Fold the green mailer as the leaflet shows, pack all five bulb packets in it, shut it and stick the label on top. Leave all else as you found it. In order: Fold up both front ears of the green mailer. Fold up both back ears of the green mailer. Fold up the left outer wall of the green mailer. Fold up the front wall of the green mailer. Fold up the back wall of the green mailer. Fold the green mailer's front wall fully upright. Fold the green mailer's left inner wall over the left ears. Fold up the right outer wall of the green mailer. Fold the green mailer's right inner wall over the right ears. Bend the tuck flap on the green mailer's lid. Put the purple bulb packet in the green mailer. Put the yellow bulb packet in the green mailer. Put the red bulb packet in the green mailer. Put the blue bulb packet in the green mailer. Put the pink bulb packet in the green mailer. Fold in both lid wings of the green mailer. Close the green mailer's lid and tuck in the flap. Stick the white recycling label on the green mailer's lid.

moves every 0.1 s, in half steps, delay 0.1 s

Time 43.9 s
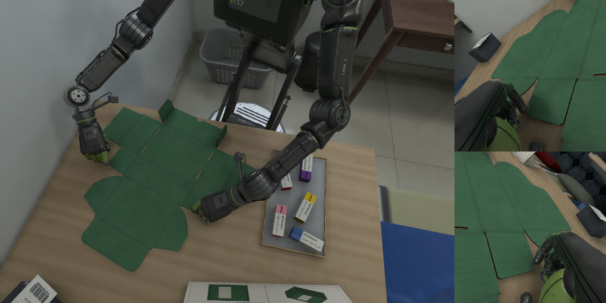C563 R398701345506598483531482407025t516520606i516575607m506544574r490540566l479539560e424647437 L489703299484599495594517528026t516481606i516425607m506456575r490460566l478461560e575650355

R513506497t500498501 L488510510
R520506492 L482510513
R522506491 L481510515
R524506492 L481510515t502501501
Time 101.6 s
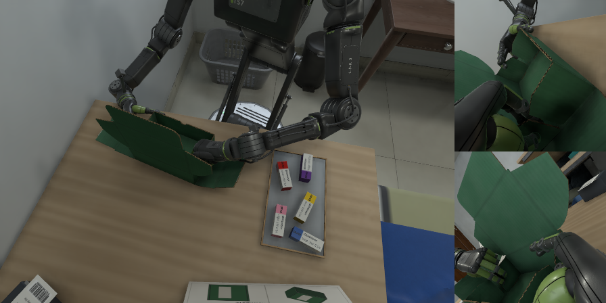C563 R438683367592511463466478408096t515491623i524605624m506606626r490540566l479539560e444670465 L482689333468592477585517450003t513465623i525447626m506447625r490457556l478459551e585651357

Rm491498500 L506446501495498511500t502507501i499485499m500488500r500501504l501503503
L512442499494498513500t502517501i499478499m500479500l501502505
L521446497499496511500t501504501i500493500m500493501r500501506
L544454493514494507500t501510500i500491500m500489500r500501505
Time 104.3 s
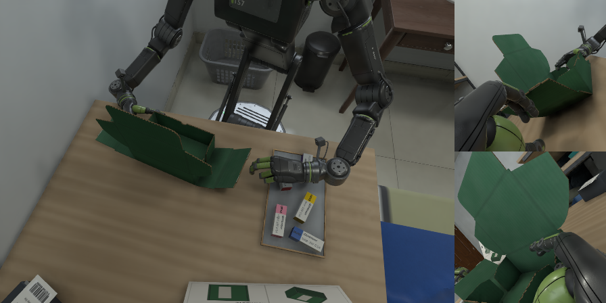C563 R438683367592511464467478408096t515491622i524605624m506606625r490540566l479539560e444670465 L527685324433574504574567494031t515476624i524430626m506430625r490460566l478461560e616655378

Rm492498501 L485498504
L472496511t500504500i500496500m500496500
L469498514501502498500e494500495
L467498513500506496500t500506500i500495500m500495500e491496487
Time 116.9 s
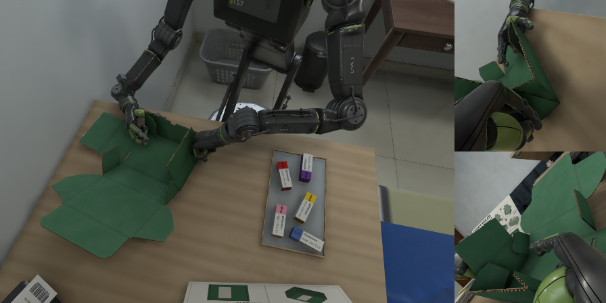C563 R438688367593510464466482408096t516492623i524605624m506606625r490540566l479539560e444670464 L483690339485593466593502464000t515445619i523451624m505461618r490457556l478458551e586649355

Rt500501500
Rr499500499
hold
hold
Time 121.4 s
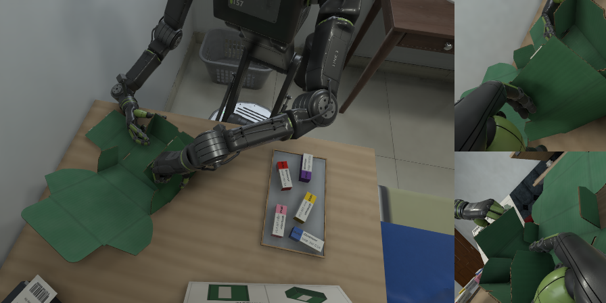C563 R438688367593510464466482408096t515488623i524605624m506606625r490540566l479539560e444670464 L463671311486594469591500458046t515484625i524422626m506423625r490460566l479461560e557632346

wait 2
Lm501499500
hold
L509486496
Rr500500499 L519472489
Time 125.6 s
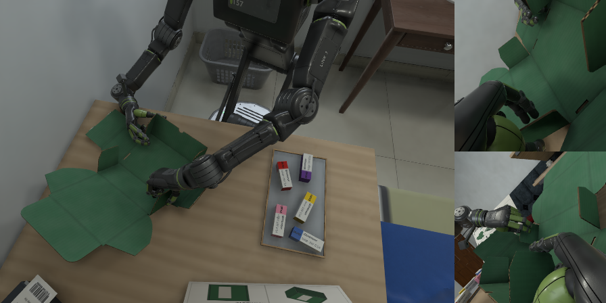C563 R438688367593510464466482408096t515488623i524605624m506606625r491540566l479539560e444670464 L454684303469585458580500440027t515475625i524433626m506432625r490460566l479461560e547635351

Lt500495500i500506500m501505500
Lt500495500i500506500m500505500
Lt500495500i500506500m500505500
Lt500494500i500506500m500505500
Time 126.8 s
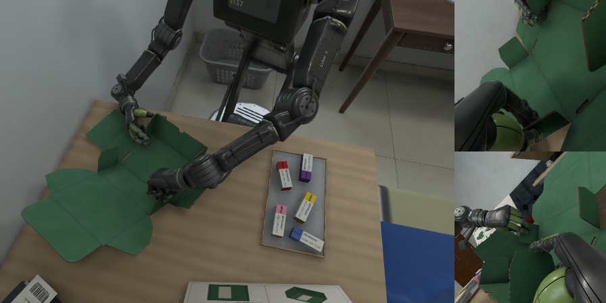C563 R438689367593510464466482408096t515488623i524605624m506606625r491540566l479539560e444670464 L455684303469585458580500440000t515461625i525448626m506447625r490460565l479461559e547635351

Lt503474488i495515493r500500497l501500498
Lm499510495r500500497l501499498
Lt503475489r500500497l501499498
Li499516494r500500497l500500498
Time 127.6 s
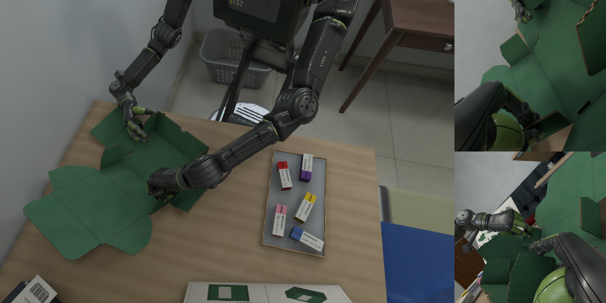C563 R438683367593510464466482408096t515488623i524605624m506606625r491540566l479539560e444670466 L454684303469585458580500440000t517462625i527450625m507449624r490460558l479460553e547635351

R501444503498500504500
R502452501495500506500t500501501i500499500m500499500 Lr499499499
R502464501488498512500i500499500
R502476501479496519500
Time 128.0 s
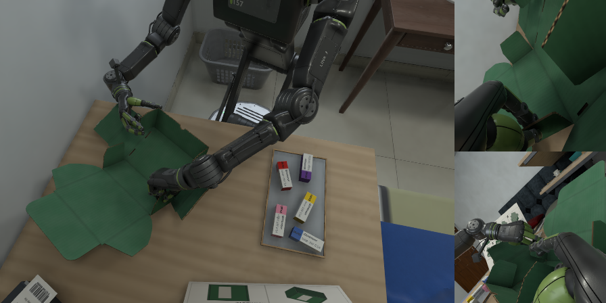C563 R437672367592513464467479408096t515488623i524603625m506606625r491540566l479539560e442669469 L455684303469585458580500440000t515461625i523450626m507448625r490459557l478459551e547635351

R503484499475494523500 Li497513494m499509495r500499499l500499499
R503488499474494525500
R504490500474496525500
R504488500474496525500t500502501m500499500
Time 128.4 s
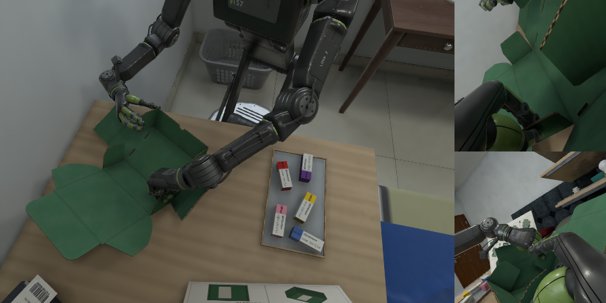C563 R437669367590523464477455414096t515488623i523600626m506605625r491540566l479539560e442669465 L454684303469585458580500440000t516462625i527450626m507449625r490458556l478458551e547635351

R504488502474494525500
R504488502475494523500t500504501i500503499m500499500
R504488500475496523500t499504501
R504490500474496525500m500499500
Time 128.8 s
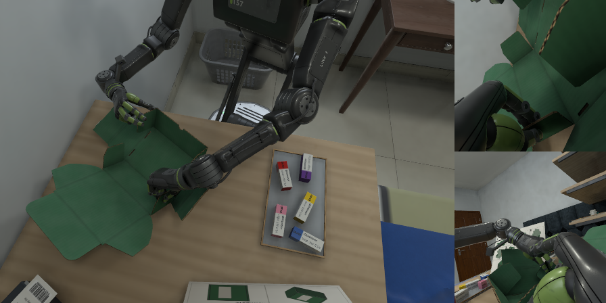C563 R437667367587532462490436424096t516489623i523600626m506604625r491540566l479539560e442669462 L454684303469585458580500441000t516462625i527450625m507449625r490458556l478458551e547635351

R504490500474496525500
R504488500474496525500i501502499m500499500
R504488502476494526500 Li492513494m499508496r500499500
R504490502476494526500m500499500
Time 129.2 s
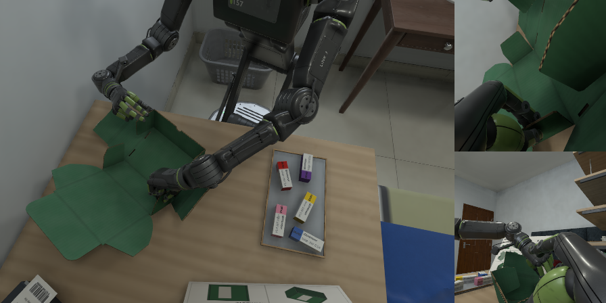C563 R438666367581541458506423437096t516490624i524599626m506603625r491540566l479539560e441668459 L454684303469585458580500441000t516461625i526450626m507448625r490457556l478458550e547635351

R504490502474496525500t499505501m500498500l500500499
R504490500474496525500t500509502i500502499m500496500r499500498l500500497 Lt504473488
R506490501474494525500t500513503i500499500m500494501r500500497l501500497e489492490
R505490503475494523500t499506501i500503499m500498500r500500497
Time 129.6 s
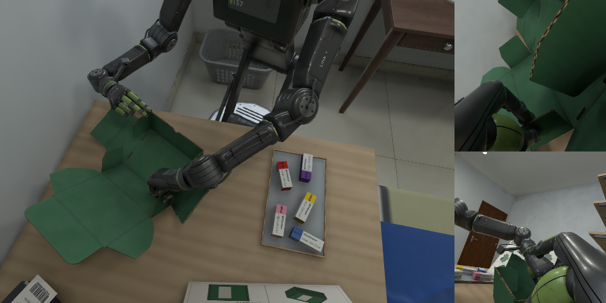C563 R438665367575546453521416451088t517496625i524597627m506601625r490540565l479539558e440668458 L455684303469585458580500440000t514461624i519449626m507448625r490457556l478458550e547635351

R504490502475494523500t498495499m500502500r500500502l500500502
R504488500474496525500t497491498i500507498r500500502l500500502
R504492500482496518500t496491497
R504496500492498507500r500500501l500500501
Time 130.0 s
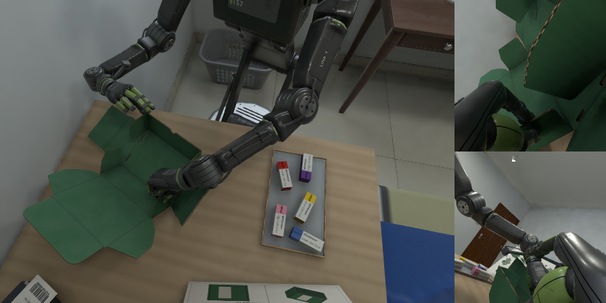C563 R438663367568550447538413467092t517492624i523597627m506601626r490540565l479539559e439666456 L454684303469585458580500440000t514461624i519449626m507448625r490457556l478458550e547635351

hold
Rt497500500
hold
R517494497505500507500 L520496505500498500500
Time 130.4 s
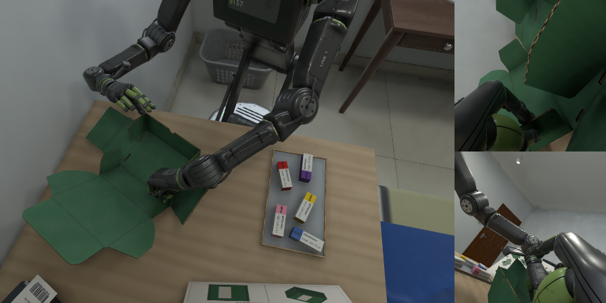C563 R438663367568550446539413469096t515488623i523597627m506601626r490540566l479539560e439666456 L454684303469585458580500440000t514461624i519449626m507448625r490457556l478458550e547635351

R535490493512500517500t497502501i501505499m500501500 L542498510
R546488489517500524500t497503501 L557498511500496500500m498509495
R549488486519500525500t498501500i500506498 L561498512502496501500
R548488488519500525500t500506502i500501500m500497500r500501499l500500499 L558498513502496501500
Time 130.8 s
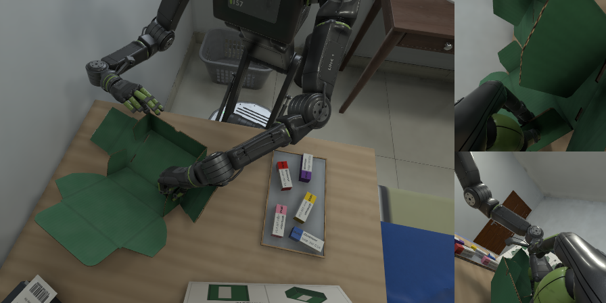C563 R446662365559566453552425459096t515488623i524602625m506602626r490540566l479539560e437666458 L465684305470585457582500443000t514461624i519448626m507448625r490457556l478458550e560640350

R546488487518502522500t500508502i500498501m500496500r500500498l500500498 L556498512500496500500
R546488487518502522500t500503501i500501500m500502500r499500500l501500500 L556496512500496500500
R546488487517500524500r500500501l500500501 L556498512500496500500
R548490488517500524500 L556498512502496501500
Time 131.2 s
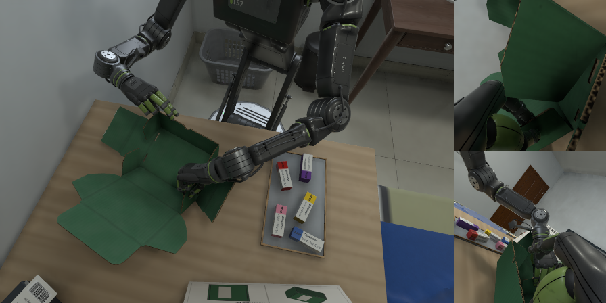C563 R454661363547580462562439450096t516490624i524602626m506601626r490540565l479539559e435664457 L475684307472585455584499445000t514461624i519448626m507448625r490457556l478458550e570642350

R549490486519500525500t498500500m500502500 L556498512502496501500
R549490486520498523500 L556498512500496500500
R548490488520498523500i500501499m500502499 L556498512500496500500
R548490488517500524500m500501500 L556498512500496500500
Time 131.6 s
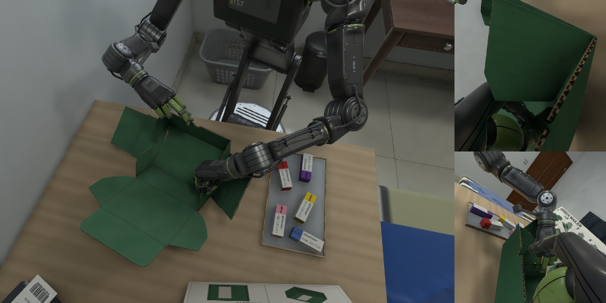C563 R463660360532592475571460443096t516488623i524603625m506604626r490540566l478539560e432661451 L487684309473585455586500448000t514461624i519448626m507448625r490457556l478458550e583644351

R546490487517500524500i500502499m500501499 L556496512500496500500t503474488i501516493
R546490487517500524500m500501500 L556496512500496500500
R548490488519500525500i500505498 L555498511500496500500
R548492488519500525500 L555500511500496500500
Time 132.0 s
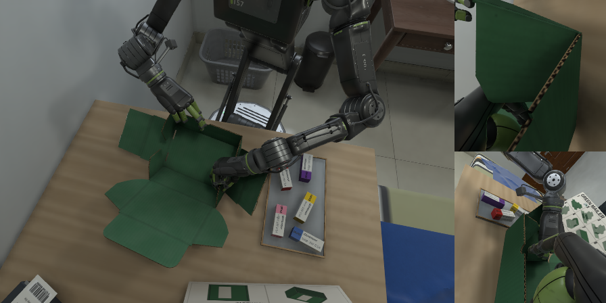C563 R474659357512599490577485438096t515488623i523601626m506606625r490540566l478539560e432654436 L501684312475585454587500451000t515460624i521447626m507448625r490457556l478458550e598643355

R546492487520500523500t499500500 L555498511500496500500i499516494
R533494492513500515500 L540498509
R512494499505500507500
Lt499474488i496511496
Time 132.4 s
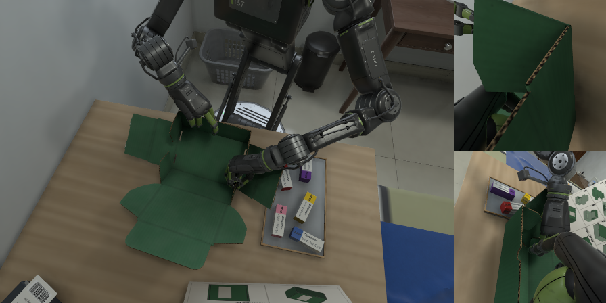C563 R480658355500600500578500437096t515488623i523601626m506606625r490540566l478539560e435650427 L509684313475585453588500453000t517461625i526448626m506450624r490457556l478458550e606642357

R496498503
L498498504i496510496m499506496
Li497512496
R501496503
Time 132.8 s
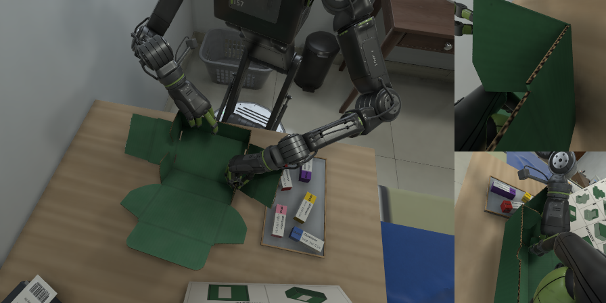C563 R480658356500600500578500437096t515488623i523601626m506606625r490540566l478539560e435649426 L509684313476585454588500453000t517461625i525448626m506450624r490457556l478458550e606642357

R500480504 Lt498473488i496511496m499505497
R501466503498498499500t500501500i501503499m500499500
R500470487498486499500t500502500
R497486470500474500500t501500500i501502499 Li496513495
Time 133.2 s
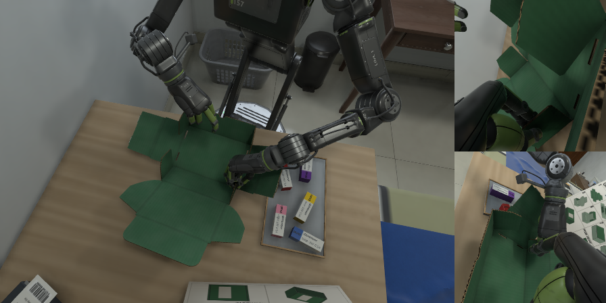C563 R480654355500600500579500438096t514489623i523601626m506606625r490540566l478539560e434648425 L509684313475585454588500453000t516460624i525447626m505448624r490457556l478458550e606642357

R495500460500468500500t500502501i500501500m500497500e503462462
R495510460500468500500e499460466
R495530471499478502500e503480481
R497550483e507506499
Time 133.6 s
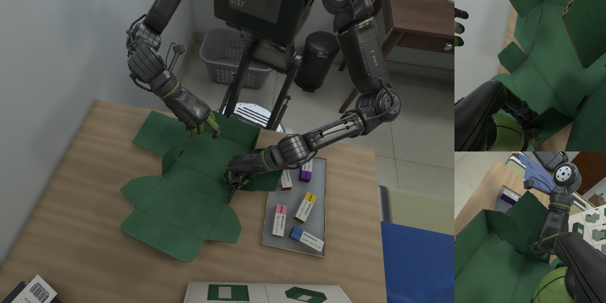C563 R479655347500600500590500457096t515491624i524602626m506603625r490540566l478539560e435641417 L509684313475585454588500453000t516460624i525448626m505448624r490457556l478458550e606642357

R499562493
R497566496
R496568498
R496570498
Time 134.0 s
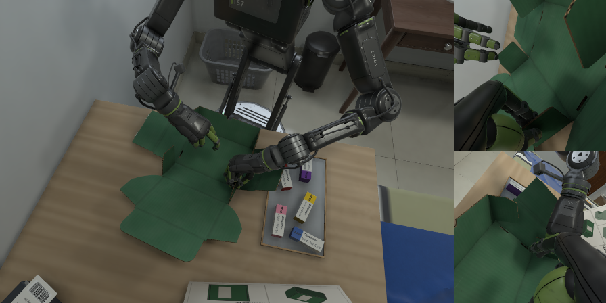C563 R479670344500600500591500459096t515491624i524602626m506603625r490540566l478539560e437645419 L509684313475585454588500453000t516460624i525448626m505448624r490457556l478458550e606642357

R499570497
R499564497 Lt499481492i497510496m500505498
R500540500 Lt499493498i499504499m500502499
R498518504 Lt500501500i500499500m500499500
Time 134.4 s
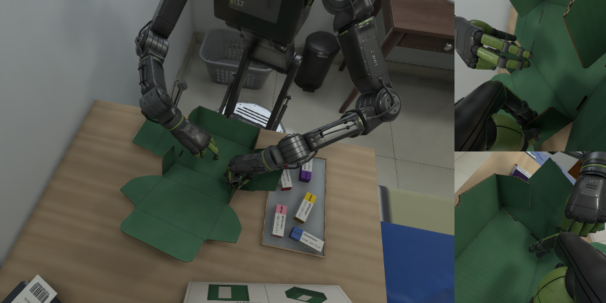C563 R479683343500600500591500459096t515491624i524602626m506603625r490540566l478539560e439649421 L509684313475585454588500453000t516460624i525447626m505448624r490457556l478458550e606642357

R500506504 L501496503t500503500i500497500m500497500
R500506504 L499494502499500497500t500500499i500499500m500499500
R501506503 L498484504496500494500t500500499i501494501m500498500
R498506504 L496474503496500491500t500503499i500491500m500495500
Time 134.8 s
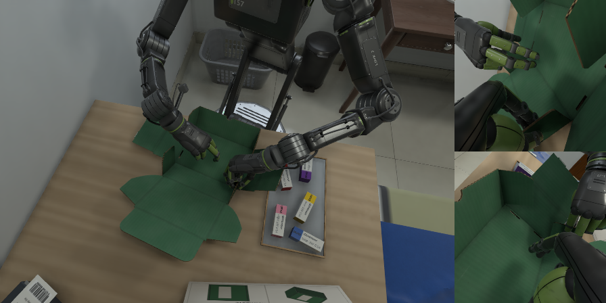C563 R479685344500600500591500459096t515491624i524602626m506603625r490540566l478539560e440650422 L509683313477585453588498453002t516464625i524448626m505446624r490457556l478458550e606642357

R500506504 L498470504495500488500t499517500i501473499m500482501r500500503l500501501
R500506504t500498499i500502499m500501500 L498472504495500487500t499520500i500476497m500481501r500502506l501502505
R502514505500502500500 L498482504t500514500i499485498m501485500r500502504l501503505
R501524507500504500500t500498499i500503499m500503500 Lt500505500m501493500r500502506l501501506
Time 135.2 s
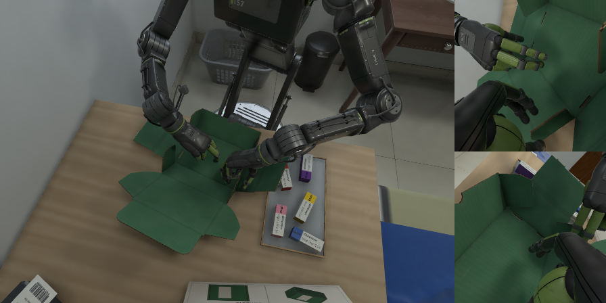C563 R479687344500600500591500459096t515490624i524603625m506603625r490540566l478539560e440651423 L509678313484585451588490453038t515480624i525424625m505429625r490458560l478460553e604639354

R502530510500506500500 Li499502501r500501505
R502530510t500499500i500502500m500503500 Ll500500503
R500528509498504499500
R501524507498504499500 Ll500500501
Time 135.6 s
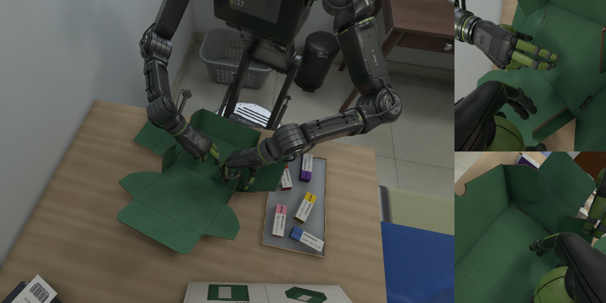C563 R480694345500600500590500456096t515489623i524606624m506606625r490540566l478539560e441653425 L509678313484585451588490453042t515482625i523425626m506425625r490460565l479461558e604639354

R501522507500504500500 Ll500500501
R500518504
R500518504500502500500
R500522504
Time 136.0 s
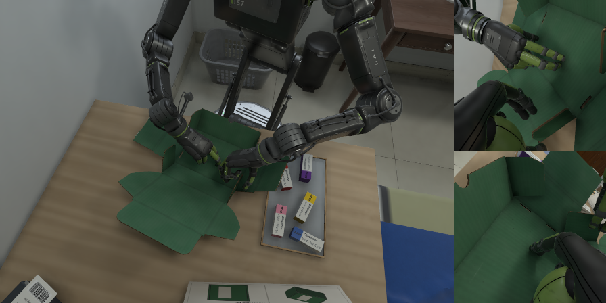C563 R480698346501600499588499453096t515488623i524604625m506606624r490540566l478539560e442656427 L509678313484585451588490453042t515482625i523425626m506425625r490460566l478461559e604639354

R499522506
hold
Rt501500500m500501502
hold
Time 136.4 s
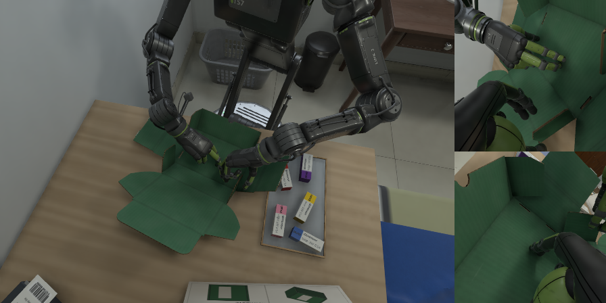C563 R480698346502600498588497453096t515487623i524604625m507606624r490540566l478539560e442656428 L509678314484585451588490453042t515482625i523425626m506425625r490460566l478461559e604639354

Rt501501500
R499522506m499502502
hold
hold
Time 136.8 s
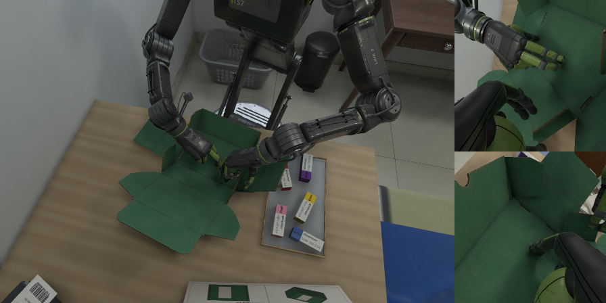C563 R480698346502600497588497453096t515487622i524604625m507605625r490540566l478539560e442656428 L509678314484585451588490453042t515482625i523425626m506425625r490460566l478461559e604639354

Rt501502501 L500498500
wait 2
Rm498503501
hold
Rt501502500
Rm498504501
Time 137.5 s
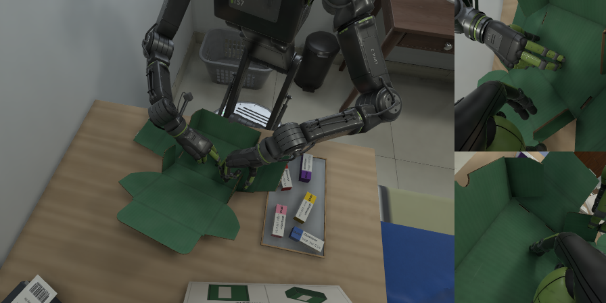C563 R480698346502600497588497453096t515487623i524604625m507605625r490540566l478539560e442656428 L509678314484585451588490453042t515482625i523425626m506425625r490460566l478461559e604639354

Rt501503500
R500522504506502505500
hold
Rt502503501
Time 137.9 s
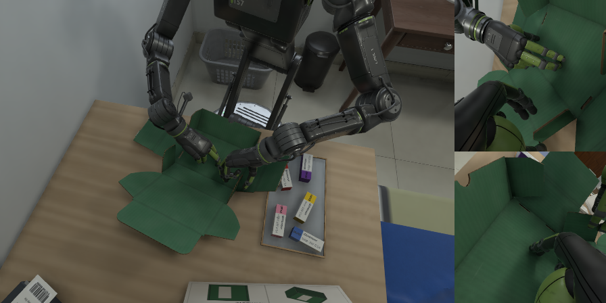C563 R480698346502600497588497453096t515488622i524604625m507607625r490540566l478539560e442656428 L509678314484585451588490453042t515482625i523425626m506425625r490460566l478461559e604639354

Rt502504501m497503501
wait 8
Rm496502501
Rt502504501
hold
hold
hold
hold
hold
hold
Rm496502500
hold
hold
Rt503504501
